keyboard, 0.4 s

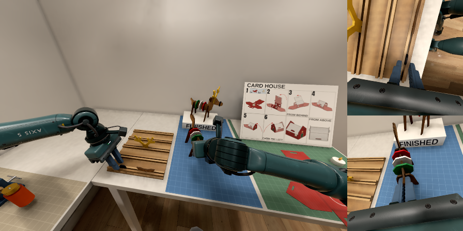R 107 340 335, -9 64 76, 99 1 12, 3. L -216 392 287, 25 97 -5, -15 -1 -99, 18. Base. Camera 430, 0 52 86, 100 0 0

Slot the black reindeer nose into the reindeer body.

R> x3 L> f5
